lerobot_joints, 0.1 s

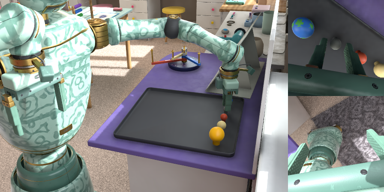R joints 142 59 -97 114 -108 128 -168, 450 -238 295, 0 0 -100, 0 -100 0, 110. L joints 106 56 -99 75 121 -98 85, 604 448 40, 0 -1 -100, 59 -80 1, 33. Torso joints 206. Base. Camera 1030 -596 671, -55 69 -47, 80 60 -5
{"right_j1.pos": 141.6, "right_j2.pos": 58.5, "right_j3.pos": -97.2, "right_j4.pos": 114.1, "right_j5.pos": -107.9, "right_j6.pos": 128.5, "right_j7.pos": -168.2, "right_grip.pos": 100, "left_j1.pos": 105.6, "left_j2.pos": 56.2, "left_j3.pos": -99.2, "left_j4.pos": 75.1, "left_j5.pos": 121.3, "left_j6.pos": -97.7, "left_j7.pos": 84.9, "left_grip.pos": 30, "t1.pos": 205.9, "forward.pos": 0.0, "left.pos": 0.0, "turn_left.pos": 0.0}

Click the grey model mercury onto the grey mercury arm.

{"right_j1.pos": 141.6, "right_j2.pos": 58.6, "right_j3.pos": -97.2, "right_j4.pos": 114.1, "right_j5.pos": -107.9, "right_j6.pos": 128.5, "right_j7.pos": -168.1, "right_grip.pos": 100, "left_j1.pos": 104.0, "left_j2.pos": 56.2, "left_j3.pos": -99.1, "left_j4.pos": 74.8, "left_j5.pos": 119.9, "left_j6.pos": -95.9, "left_j7.pos": 84.1, "left_grip.pos": 30, "t1.pos": 205.9, "forward.pos": 0.0, "left.pos": 0.0, "turn_left.pos": 0.0}
